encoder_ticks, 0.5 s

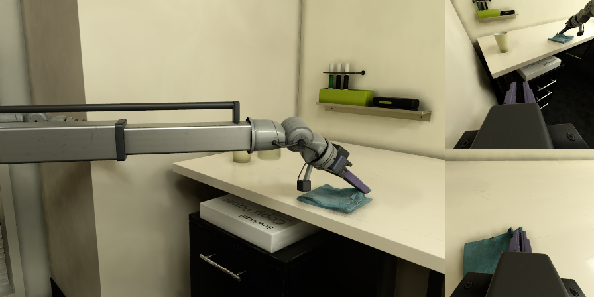R joints 32 233 233 17 -39 -21, 965 -692 776, 76 -26 -60, -32 -95 0, 3. L joints -27 15 15 0 -24 0, 628 -124 824, 81 -41 -41, -45 -89 0, 14. Torso joints 432. Camera 149 -1140 1068, 63 74 -22, 76 -65 0
2413,233,233,2241,1604,1806,3,1742,15,15,2050,1775,2048,14,432

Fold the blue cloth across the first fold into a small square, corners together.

2413,233,233,2240,1602,1806,5,1741,16,16,2048,1775,2050,14,414
